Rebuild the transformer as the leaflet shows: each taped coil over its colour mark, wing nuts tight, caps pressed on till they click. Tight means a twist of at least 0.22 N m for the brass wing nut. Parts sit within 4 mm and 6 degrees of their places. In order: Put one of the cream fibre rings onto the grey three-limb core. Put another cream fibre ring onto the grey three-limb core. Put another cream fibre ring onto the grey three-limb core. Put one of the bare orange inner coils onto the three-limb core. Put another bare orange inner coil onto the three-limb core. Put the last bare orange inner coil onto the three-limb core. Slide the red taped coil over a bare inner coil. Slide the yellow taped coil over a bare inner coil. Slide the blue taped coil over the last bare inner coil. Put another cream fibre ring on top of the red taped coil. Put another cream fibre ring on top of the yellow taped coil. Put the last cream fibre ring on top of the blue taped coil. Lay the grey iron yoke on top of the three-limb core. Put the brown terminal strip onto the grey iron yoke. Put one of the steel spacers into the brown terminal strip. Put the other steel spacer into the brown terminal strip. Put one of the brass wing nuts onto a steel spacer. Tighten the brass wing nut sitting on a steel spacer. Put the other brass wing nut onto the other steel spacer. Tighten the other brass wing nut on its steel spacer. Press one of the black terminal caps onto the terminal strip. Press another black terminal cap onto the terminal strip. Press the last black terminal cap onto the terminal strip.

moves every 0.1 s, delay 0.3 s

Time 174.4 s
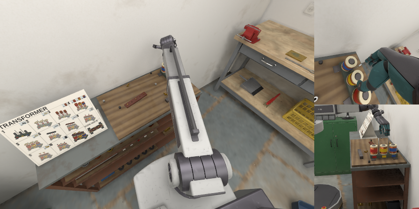C555 R522656454500600500525500597063t515509622i521587623m504586623r487586620l472587605e524607398

R517530450499474501500
R516537455499474500500
R513543464499476500500
R509546474498478500500
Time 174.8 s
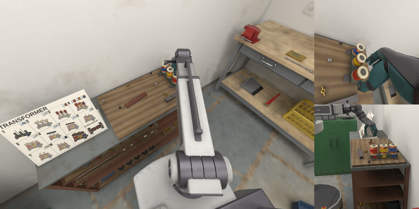C555 R530663430500600501484499599063t515509622i521587623m504586623r487586620l472587605e540615376

R505543485498481500500
R503537492499486500500
R502528496499490500500
R501519498499494500500
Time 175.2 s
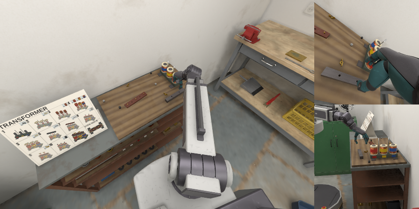C555 R535681415500600501450500587063t515509622i521587623m504586623r487586620l472587605e550629369

R500509500500497500500
hold
hold
hold
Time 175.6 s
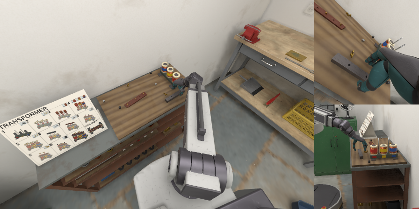C555 R536692413500600500439500579063t515509622i521587623m504586623r487586620l472587605e552637370

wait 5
R499501501
hold
hold
hold
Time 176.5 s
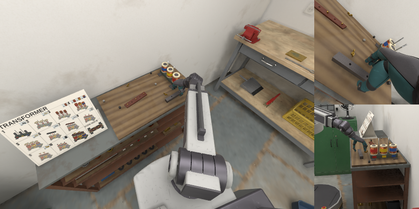C555 R536692413500600500438500579063t515509622i521587623m504586623r487586620l472587605e552637370

R496506498499500501500t500502500i500499500m500496500r500497500l500497501
R492512495499501501500t500506500i500495500m500493500r500495500l500496501
R494514497t500509500i500492500m500495500l500496501
R498514499t500508501i500491500m500495500r500495500l500496501
R500512500t500501500i500498500m500495500r500495500l500498501
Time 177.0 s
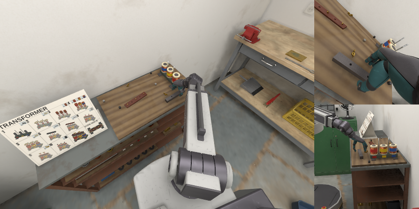C555 R534694412500600500439500579060t515510622i521586623m504585623r487585620l472586605e551639369

R500508500t500499500i500498500r500495500
R500504501t500499500i500498500r500497500l500497501
Rt500502500i500499500
Rt500499500i500498500
